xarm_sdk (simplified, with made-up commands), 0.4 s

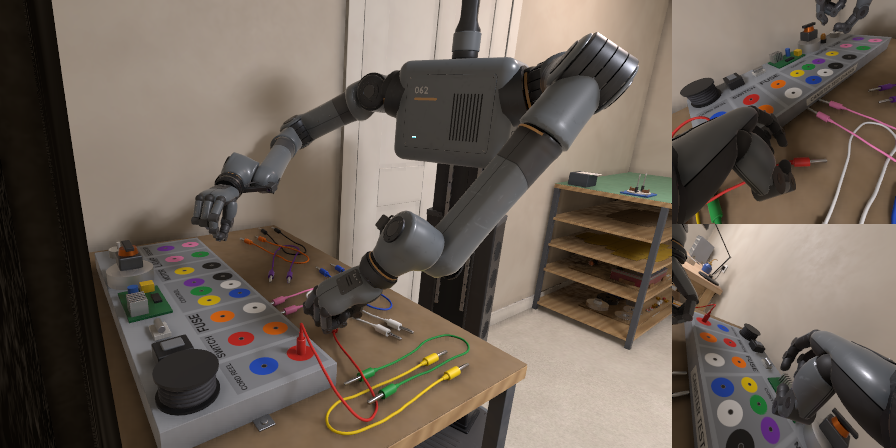R 595 -278 136, 44 25 -86, 77 39 51, 9, tips 17 28 108, 26 64 109, 6 44 75, -13 40 67. L 556 4 39, -34 -27 -90, -77 62 10, 9, tips 17 -28 108, 26 -64 109, 6 -44 75, -13 -40 67. Base. Camera 1086 384 408, -78 -56 -28, -60 80 4
right.set_servo_cartesian([595.3, -277.6, 136.2, 149.6, -0.9, 117.3])
right.set_gripper_position(80)
right.move_thumb(17.3, 28.5, 108.0)
right.move_index(25.5, 64.2, 109.1)
right.move_middle(5.6, 43.8, 75.1)
right.move_ring(-13.1, 40.1, 67.2)
left.set_servo_cartesian([556.4, 4.2, 39.0, 173.4, -24.5, -126.1])
left.set_gripper_position(80)
left.move_thumb(17.1, -28.2, 107.7)
left.move_index(25.5, -63.9, 108.8)
left.move_middle(5.6, -43.6, 74.7)
left.move_ring(-13.1, -40.0, 66.7)
base.move(0.0, 0.0, 0.0)

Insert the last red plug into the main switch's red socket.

right.set_servo_cartesian([595.0, -277.1, 136.7, 149.6, -0.9, 117.4])
right.move_thumb(17.4, 28.4, 107.3)
right.move_index(25.4, 64.0, 109.0)
right.move_middle(5.6, 43.9, 75.2)
right.move_ring(-12.9, 39.9, 66.9)
left.set_servo_cartesian([553.3, 1.6, 30.9, 173.2, -24.4, -126.0])
left.set_gripper_position(76)
left.move_thumb(16.9, -28.6, 108.0)
left.move_index(25.7, -63.9, 108.8)
left.move_middle(5.6, -43.7, 75.0)
left.move_ring(-13.3, -40.0, 65.9)
